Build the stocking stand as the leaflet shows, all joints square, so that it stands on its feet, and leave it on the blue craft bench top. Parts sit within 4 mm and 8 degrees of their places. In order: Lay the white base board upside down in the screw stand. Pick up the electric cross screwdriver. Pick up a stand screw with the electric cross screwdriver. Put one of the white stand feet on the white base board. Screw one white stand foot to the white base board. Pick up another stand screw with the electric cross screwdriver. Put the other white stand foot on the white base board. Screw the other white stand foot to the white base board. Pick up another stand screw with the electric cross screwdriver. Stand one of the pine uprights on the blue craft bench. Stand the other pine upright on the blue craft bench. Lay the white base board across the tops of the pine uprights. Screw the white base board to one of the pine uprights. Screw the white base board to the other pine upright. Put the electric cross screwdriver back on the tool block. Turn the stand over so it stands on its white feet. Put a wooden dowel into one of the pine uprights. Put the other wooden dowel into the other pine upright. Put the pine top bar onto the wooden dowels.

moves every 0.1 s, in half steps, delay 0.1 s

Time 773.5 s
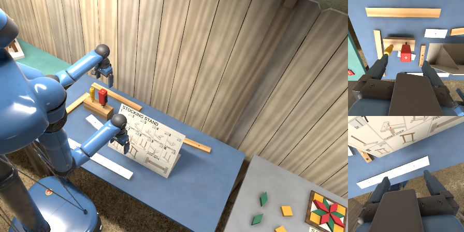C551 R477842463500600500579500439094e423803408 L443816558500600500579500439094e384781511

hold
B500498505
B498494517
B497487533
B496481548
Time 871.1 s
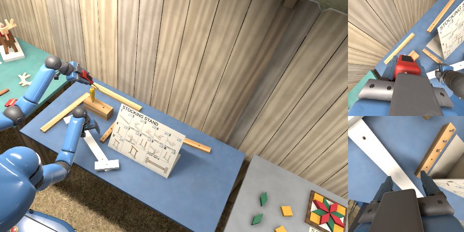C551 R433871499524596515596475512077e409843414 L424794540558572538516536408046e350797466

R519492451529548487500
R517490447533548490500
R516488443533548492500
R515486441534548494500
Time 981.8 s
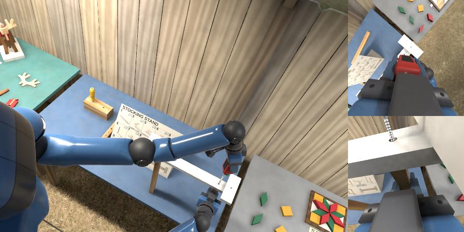C551 R597809394540542581590500456023e506780303 L597740389529596502505500400046e507716381

L491498501
L493498502
hold
hold
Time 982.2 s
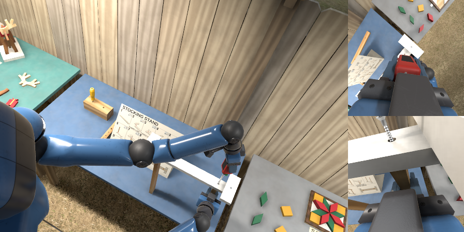C551 R596809394540542581590500456023e506780303 L596741390529596501505500400046e507718381

hold
hold
L497496501
L499498504
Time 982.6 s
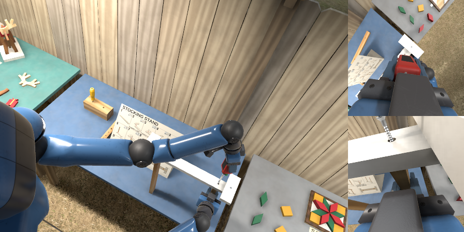C551 R596809394540542581590500456023e506780303 L596741390529596501505500400046e507718381

hold
hold
L497496501
hold
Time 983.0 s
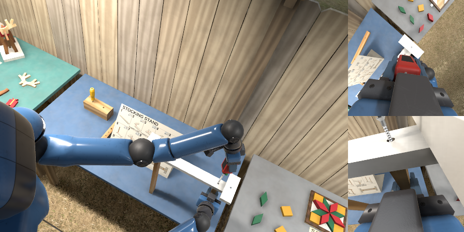C551 R597809394540542581590500456023e506780303 L596741390529596501505500400046e507717382

hold
hold
L499496497
hold
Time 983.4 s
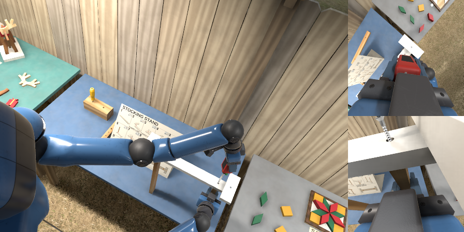C551 R597809394540542581590500456023e506780303 L596741390529596501505500400046e507717381

L499496496
L499494496
hold
hold
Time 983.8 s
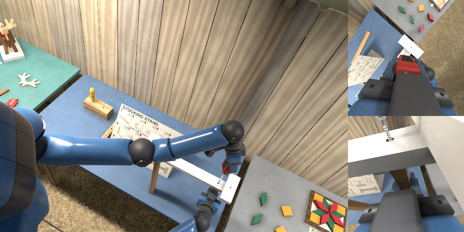C551 R597809394540542581590500456023e506780303 L597740390529596502505500400046e507716381

hold
hold
L497500497
L497502497
